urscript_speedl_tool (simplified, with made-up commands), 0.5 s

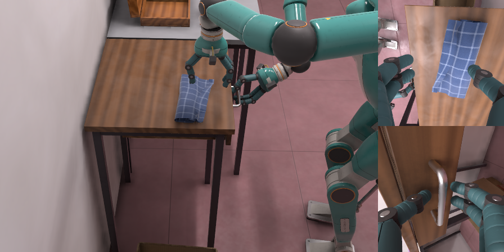R 179 1003 1242, -87 44 -21, 43 90 9, 27, tips 0 -22 145, 12 21 146, -12 22 146. L 73 822 1086, 0 100 0, -100 0 3, 77, tips 0 48 145, 12 -47 146, -12 -46 146. Base. Camera 1693, 1 68 73, 100 -2 0

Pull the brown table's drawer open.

right: speedl(in_tool([0.000, 0.000, 0.001, 0.00, 0.00, 0.00]), a=5)
right: rq_move(229)
right: set_thumb([0.000, 0.012, 0.000])
right: set_index([0.000, -0.012, 0.000])
right: set_middle([0.000, -0.012, 0.000])
left: speedl(in_tool([0.000, 0.000, 0.000, 0.00, 0.00, 0.00]), a=5)
left: rq_move(97)
left: set_thumb([0.000, 0.000, 0.000])
left: set_index([0.000, 0.000, 0.000])
left: set_middle([0.000, 0.000, 0.000])
set_base([0.000, 0.000, 0.000])
